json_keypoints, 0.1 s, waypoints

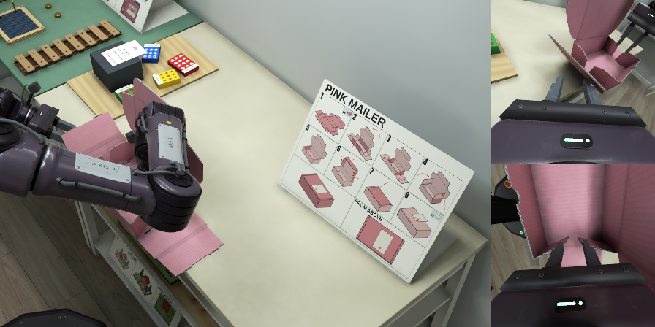R 408 -97 876, 1 11 -99, 100 4 1, 38. L 370 217 864, 61 -69 -40, -65 -72 24, 40. Base. Camera -63 -1048 2090, 43 54 -73, 78 -62 0
{"right": {"points": [407.6, -110.4, 994.9, 379.2, -98.3, 875.3, 437.4, -95.7, 875.9]}, "left": {"points": [297.0, 299.7, 912.1, 350.3, 195.9, 871.0, 389.4, 239.0, 856.7]}, "base": [0.0, 0.0, 0.000]}

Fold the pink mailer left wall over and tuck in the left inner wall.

{"right": {"points": [407.1, -112.1, 987.4, 376.6, -101.1, 867.9, 437.2, -98.3, 868.1]}, "left": {"points": [297.4, 299.0, 912.0, 350.6, 195.3, 870.6, 389.5, 238.5, 855.9]}, "base": [-0.5, 0.5, 0.000]}
